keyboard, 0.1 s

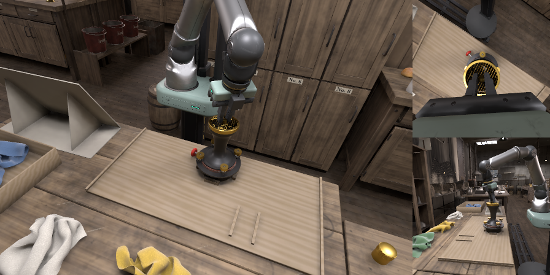R 76 384 577, -8 97 24, 95 0 31, 15. Camera 610, 4 62 78, 100 -6 0

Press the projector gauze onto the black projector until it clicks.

> w1 x15
